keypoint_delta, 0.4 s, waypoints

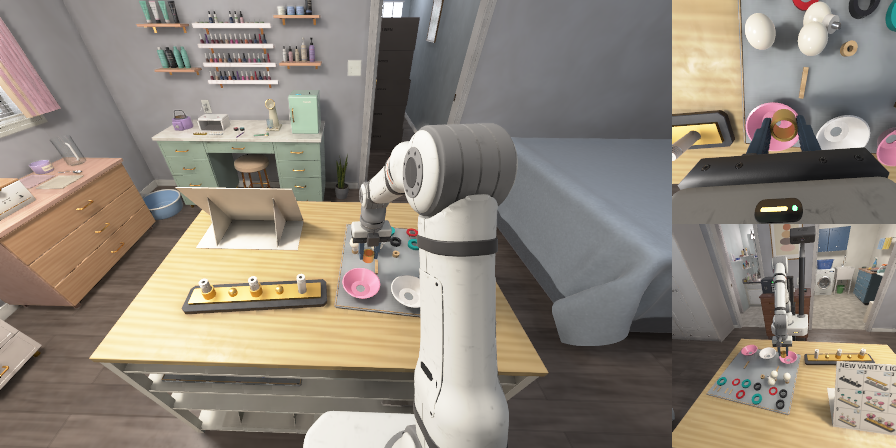R 103 576 554, 1 100 0, 100 -1 7, 35. Base. Camera 1514, 0 63 78, 100 0 0

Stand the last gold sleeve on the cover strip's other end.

R351483467506500500496500499 B500500500
